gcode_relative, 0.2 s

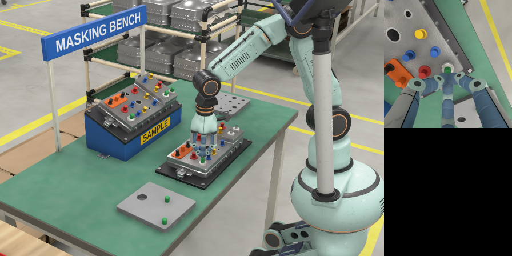R 291 296 102, 0 0 -100, -45 90 0, 0, tips 0 -7 146, 6 2 146, -5 3 146. Base. Camera -380 1573 949, 43 -77 -46, -86 -51 4

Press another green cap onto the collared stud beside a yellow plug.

G91 G1 X0.9 Y23.6 Z12.8 A0.0 B0.0 C0.0 S12.0
M100 (thumb) 0.0 -2.4 0.3
M100 (index) 2.3 1.5 1.4
M100 (middle) -2.3 0.6 1.4
